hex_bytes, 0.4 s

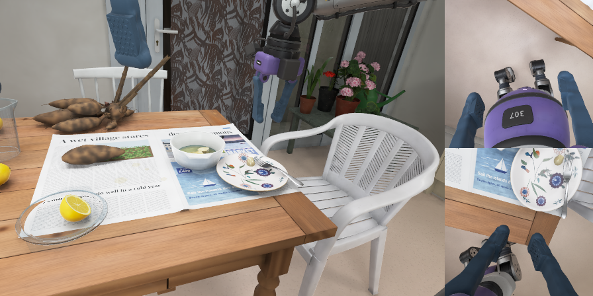R 112 190 563, -4 100 3, 93 3 36, 28. L -92 37 185, 0 100 0, 41 0 91, 100. Camera 414, 4 44 90, 100 -9 0

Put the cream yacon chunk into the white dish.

9CC8C596F81482FB8DB7B800800800800800800000
